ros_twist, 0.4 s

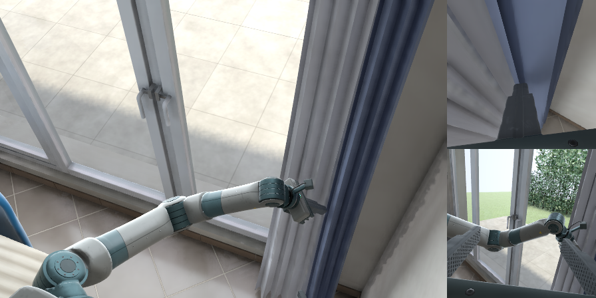R 513 -38 1437, 5 100 -9, 100 -5 -5, 128. L 842 252 1179, 68 -8 -73, -12 -99 0, 0. Camera 304 -334 2472, 21 57 -79, 92 -39 -3

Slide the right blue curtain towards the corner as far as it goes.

right_twist: {linear: {x: 0.000, y: 0.000, z: 0.000}, angular: {x: 0.00, y: 0.00, z: 0.00}}
right_gripper: {position: 0.128}
left_twist: {linear: {x: 0.064, y: -0.062, z: 0.001}, angular: {x: 0.00, y: 0.00, z: -0.01}}
left_gripper: {position: 0.000}
